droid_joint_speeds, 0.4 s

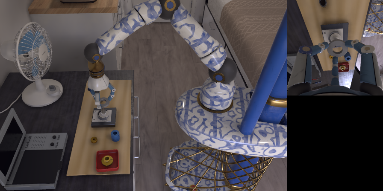R joints 17 43 44 90 -33 60 -122, 557 113 130, 1 0 -100, -93 37 -1, 50, tips 0 -28 147, 32 19 146, -29 17 147. Torso joints 473. Base. Camera 211 856 911, 15 -71 -69, -98 -20 -1

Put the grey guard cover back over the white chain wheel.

[-0.05, 0.11, -0.06, -0.03, -0.06, -0.08, 0.03, 0.75, 0.000, 0.000, 0.000, 0.000, 0.000, 0.000, 0.000, 0.000, 0.000, 0.000, 0.000, 0.000, 0.000]
